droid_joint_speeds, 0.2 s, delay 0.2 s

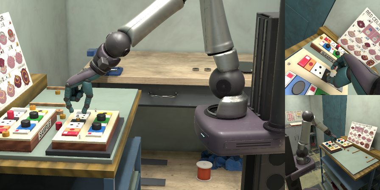R joints 28 16 41 113 -57 26 66, 545 48 100, 6 1 -100, 98 -19 6, 12, tips 15 27 125, 15 66 125, 7 44 74, -10 40 66, -21 39 59. Torso joints 623. Base. Camera 509 1387 547, -12 -95 -29, -99 12 0

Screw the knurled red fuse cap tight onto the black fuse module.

[0.99, 0.94, 1.12, -0.39, 0.28, 0.30, -2.00, 0.85, 0.000, 0.000, 0.000, 0.000, 0.000, 0.000, 0.000, 0.000, 0.000, 0.000, 0.000, 0.000, 0.000, 0.000, 0.000, -0.001, 0.000, 0.000, 0.00]
